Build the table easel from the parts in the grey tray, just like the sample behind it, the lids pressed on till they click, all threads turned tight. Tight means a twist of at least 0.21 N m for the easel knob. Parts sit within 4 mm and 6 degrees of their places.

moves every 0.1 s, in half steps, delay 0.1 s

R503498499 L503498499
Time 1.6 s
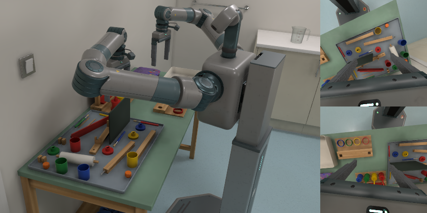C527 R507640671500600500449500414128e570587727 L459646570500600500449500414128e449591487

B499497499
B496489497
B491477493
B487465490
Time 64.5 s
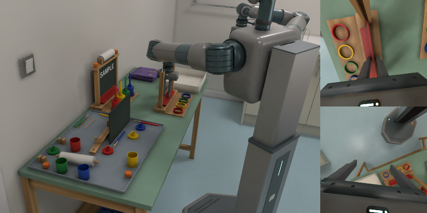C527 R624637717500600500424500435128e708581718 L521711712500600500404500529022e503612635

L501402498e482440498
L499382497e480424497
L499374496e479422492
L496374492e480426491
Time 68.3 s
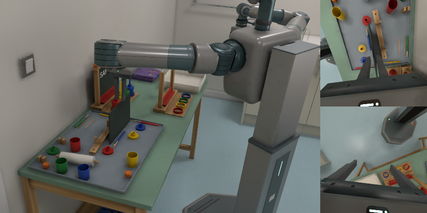C527 R624637716500600501424500435128e708582718 L458671611500600500405500530022e457584528

hold
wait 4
L501508498
L501522498
L501544498
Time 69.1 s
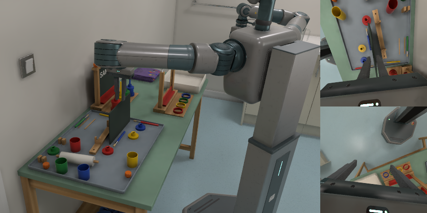C527 R624637716500600501424500435128e708582718 L458672612500600500405500530022e457584529

L502560501
L502570501
L500572500
L501560498500502500500
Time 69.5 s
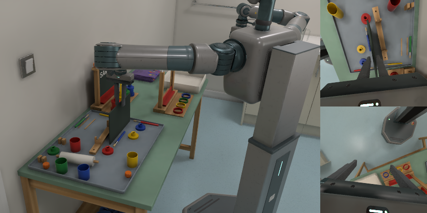C527 R624637716500600501424500435128e708582718 L458681612500600500405500530022e457588531

L501544498
L501524498
hold
hold
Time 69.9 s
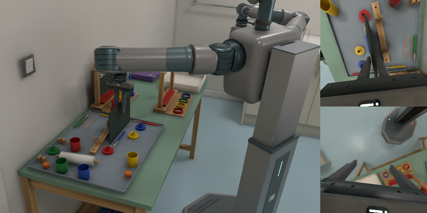C527 R624637716500600501424500435128e708582718 L458690612500600500405501531022e456592532

hold
L503498499500500500478
hold
hold
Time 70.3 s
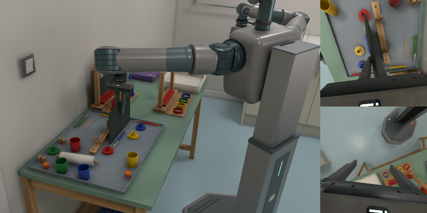C527 R624637716500600501424500435128e708582718 L458690612500600500405500531005e456592532

hold
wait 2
L501482498e499488504
L502460501e501478498
L507428509e500466500
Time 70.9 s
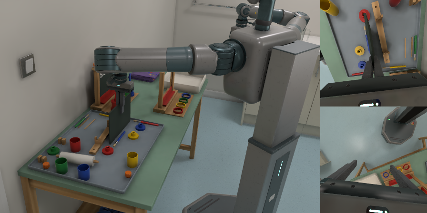C527 R624637716500600501424500435128e708582718 L458689612500600500405501531006e456592532

L516404521
L535392549
L550390578
L566394599
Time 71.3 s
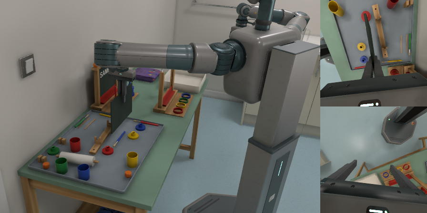C527 R624637716500600501424500435128e708581718 L461674617500600500405500531006e456586533

L571394609499498502500e503444616
L576394613e508440618
L576394613e516438621
L577394611e524440621
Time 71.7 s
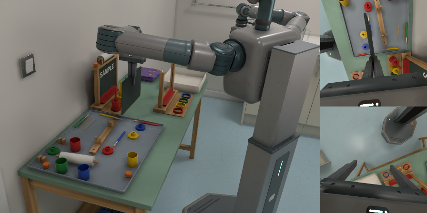C527 R624637717500600501424500435128e708582718 L473656636500600499405500530006e456577551

L577396611e531440620
L577394611e539440621
L574394612e546442619
L574394612e555444618
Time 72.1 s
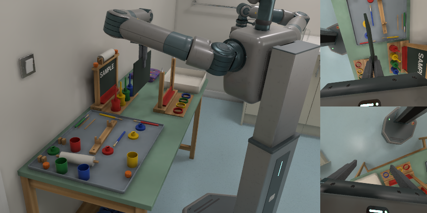C527 R624637717500600501424500435128e708582718 L485639655500600499405500530006e461566572

L574396612502498501500e564444617
L579404616e572450618
L582416619e581458623
L586438627e591472629
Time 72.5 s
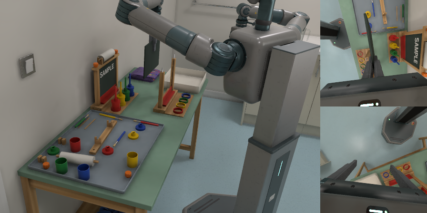C527 R624637717500600501424500435128e708582718 L498622675500600499404500529006e471556592

L588458632e601488632
L589480635e612500632
L587494629e616514627
L573512609e602524605
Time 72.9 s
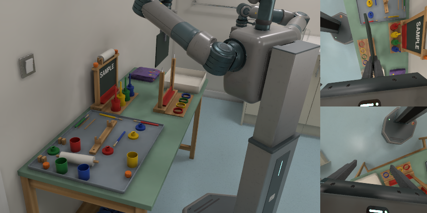C527 R624637717500600501424500435128e708581718 L512615698500600499404500529006e487553614

L554528579e578530579
L530540545e542534547
L510544519e516532525
L501534503e502526511
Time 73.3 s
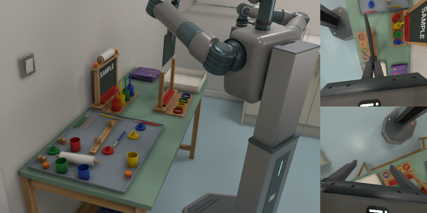C527 R624637717500600500424500435128e708581718 L521620712499600499404499529006e501556629

L497522497e500518506
Le502508505
L499502496
L501500496
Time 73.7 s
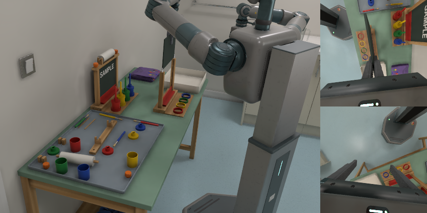C527 R624637717500600501424500435128e708581718 L521624713499600500404500529006e500559630

hold
hold
hold
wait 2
L500496494
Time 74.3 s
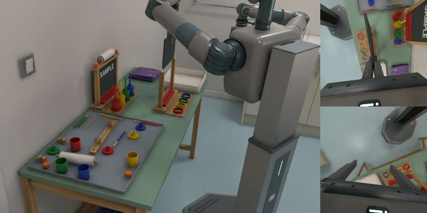C527 R624637717500600500424500435128e708581718 L521624713499600500404499529006e500559630

L498496493
hold
hold
hold
hold
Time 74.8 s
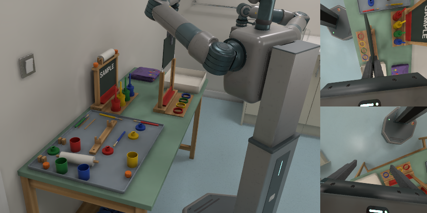C527 R624637717500600500424500435128e708581718 L521624713499600500404499529006e500559630

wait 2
L500496494503498499500
L501494492505498498500
L501494492508498496500
L502494490508500496500
L499500491506500496500
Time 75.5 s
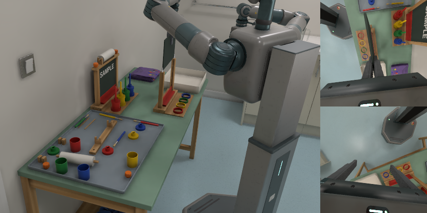C527 R624637717500600500424500435128e708581718 L521624712500600502404500529006e498559628

L500504494
L499510496
L501510496
L498508493
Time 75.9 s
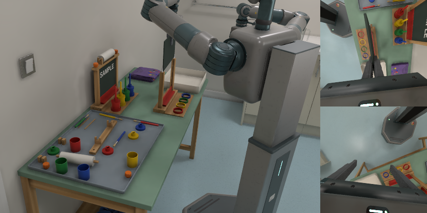C527 R624637717500600501424500435128e708581718 L521625712502600504404501529006e495560626

L498504489
L497502490
L499500496497500501500
L502502501495500502500
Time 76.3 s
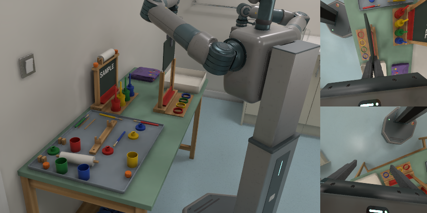C527 R624637717500600500424500435128e708581718 L521627711502600504404501529006e494560626

L503502503495500502500
L503506503495500502500
L501504503
L502506501497500501500
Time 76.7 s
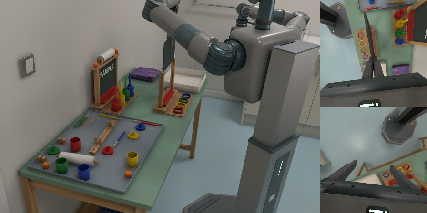C527 R624637717500600500424500435128e708581718 L521628712501600501404500529006e497561628

L500504500
hold
hold
hold
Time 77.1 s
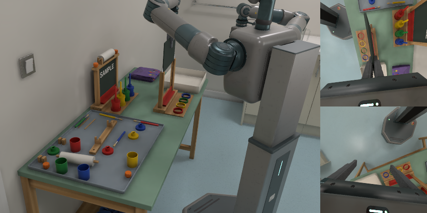C527 R624637717500600501424500435128e708581718 L521629712500600500404500529006e498562630

L499512496
L499530496e502516507
L499562496e498534510
L499586496e496546511
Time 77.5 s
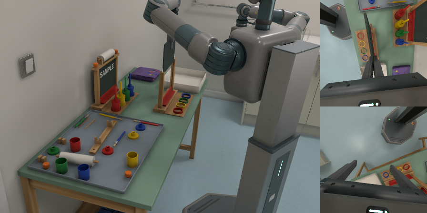C527 R624637717500600501424500435128e708581718 L521632712500600500404500529006e498563630

L501604496e494560511
L499610496e494564511
L501614496e498568512
L499612496e500570513
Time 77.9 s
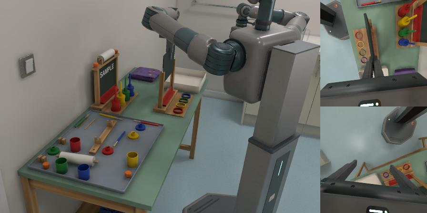C527 R624637717500600500424500435128e708582718 L521650712500600500404500529006e497571631

L501606496e502570511
L499594496e505560510
L501572496
L501548496
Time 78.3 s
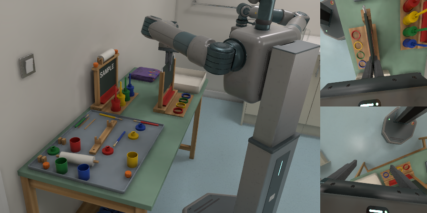C527 R624637717500600501424500435128e708581718 L521668712500600500404500529006e496582632

L501528496
L499520496
L499512497
hold
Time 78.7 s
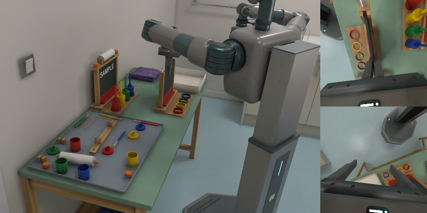C527 R624637717500600501424500435128e708581718 L521674712500600500404500529006e496586633

hold
L501498496
hold
L501500496500500500516
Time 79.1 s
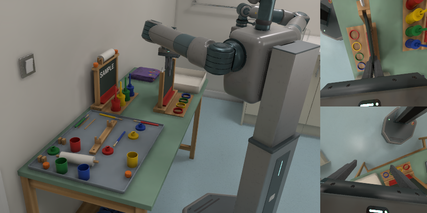C527 R624637717500600501424500435128e708581718 L521675712500600500404500529006e497587633

hold
hold
hold
L499494497
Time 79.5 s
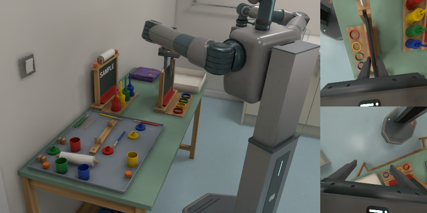C527 R624637717500600500424500435128e708582718 L521675712500600500404500529022e497587633

L499480497
L499460497
L499428496
L497400490e498440493
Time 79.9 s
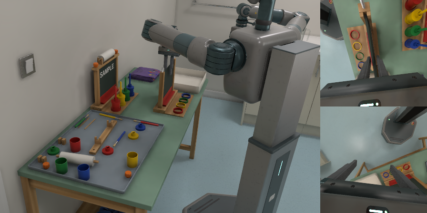C527 R624637717500600500424500435128e708581718 L521671712500600500404500529022e496586633

L488384481
L477382464500500500526
L455396437500498500500
L437414411e431442422
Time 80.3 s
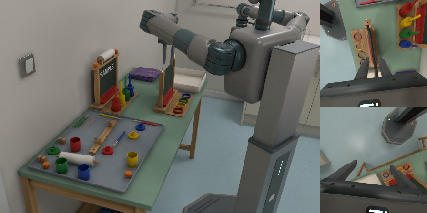C527 R624637717500600500424500435128e708582718 L519653709500600500404500529046e494575629

L415440388
L404466372498498499500
L400492364498496499500e407492375
L399512361e413504371
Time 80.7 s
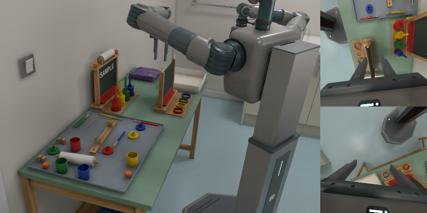C527 R624637716500600500424500435128e708581718 L506643691500600501404500527048e480566613

L402536365e421518371
L405556368498498499500e429530372
L408572373e439542380
L411580376498496499500e447548381
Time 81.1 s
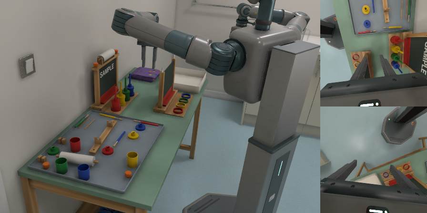C527 R624637716500600500424500435128e708582718 L489649668500600501403500526048e466568590

L412584379e456550382
L412586379500496500500e464550383
L411586381e471550385
L413586381500496500500e479548388
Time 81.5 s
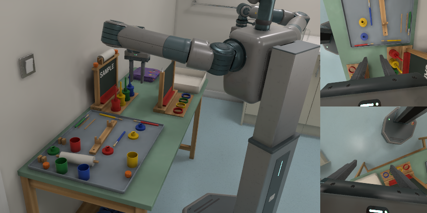C527 R624637717500600500424500435128e709582718 L475664648500600501403500524048e458576569

L413588381e485546388
L413586381
L414586379500498500500
L413584381
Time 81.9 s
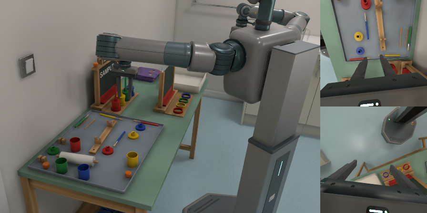C527 R624637716500600501424500435128e708582718 L460679628501600501403500523048e455584549

L414586379499496502500
L415586384e508536424
L423584395e509530441
L436580413500498500500
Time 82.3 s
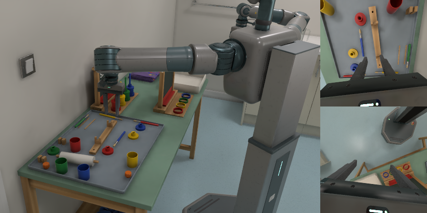C527 R624637716500600501424500435128e708582718 L446694607501600500402500521048e457591532

L459570443
L479556469
L493534489
hold
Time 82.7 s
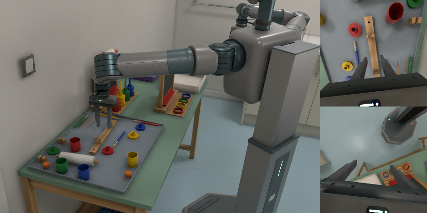C527 R624637716500600501424500435128e708582718 L439706598501600500402501520048e458596526

hold
L503498499
hold
hold
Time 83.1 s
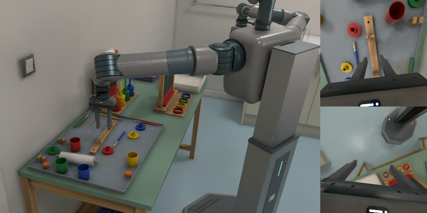C527 R624637716500600501424500435128e708582718 L439707598501600500402501520048e458597526

hold
L502498501
L503498503
hold
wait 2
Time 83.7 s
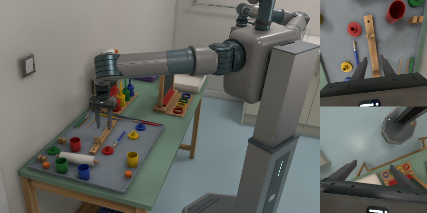C527 R624637716500600501424500435128e708582718 L439707598501600500402501520048e458597527

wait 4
L503510499
L503524499499500502500
L501546498
L501558498
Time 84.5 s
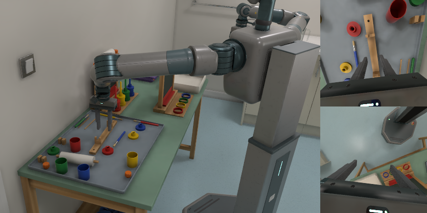C527 R624637716500600501424500435128e708582718 L439710598500600500402500520048e457597527

L501556496
L503544499e499516521
L501526498
hold
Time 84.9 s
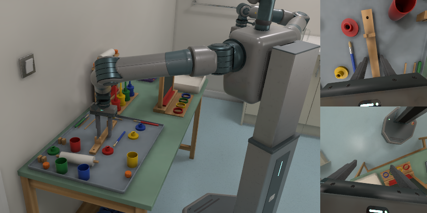C527 R624637716500600501424500435128e708582718 L439719598500600500402500520048e457602531

hold
hold
L503498499500502500460
L503498499500502500460
L503498499500500500460
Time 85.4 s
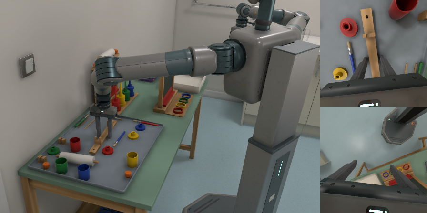C527 R624637716500600501424500435128e708582718 L439720598500600500402500520046e457602532

L501498498500500500490
L501498498500500500490
L501498498500500500490
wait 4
L500482500
L502462501
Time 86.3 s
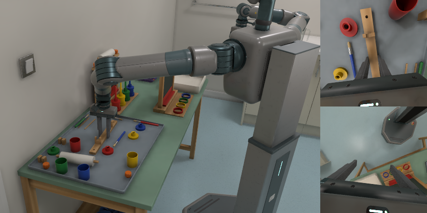C527 R624637716500600501424500435128e708582718 L439720598500600500402500521031e457602532

L507430509
L520406520
L541396547500502500500e496456505
L561398571e493458531
